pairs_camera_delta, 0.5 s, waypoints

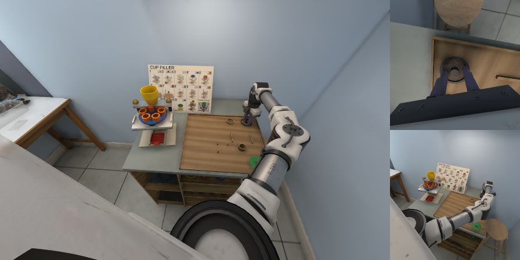R 332 -60 829, 0 67 74, 32 71 -63, 36. Base. Camera 1401, 0 -67 -74

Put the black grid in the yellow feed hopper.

position x=+0 y=-2 z=-3 grip=-25 | base forward=+0 left=+0 turn_left=+0.0
